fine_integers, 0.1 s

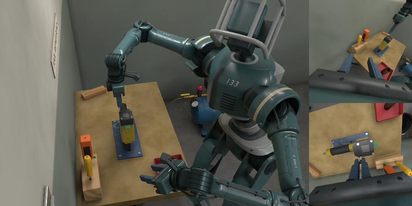R 442 -269 276, -2 0 -100, 26 97 0, 8. L 517 188 333, 34 -80 -49, -92 -40 1, 44. Base. Camera 808 826 1147, -35 -71 -61, -89 45 -1
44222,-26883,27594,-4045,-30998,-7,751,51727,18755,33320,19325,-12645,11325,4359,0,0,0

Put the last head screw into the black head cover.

44080,-26830,27300,-4027,-30850,-30,46,51729,18752,33312,19325,-12644,11325,4359,-11,5,2
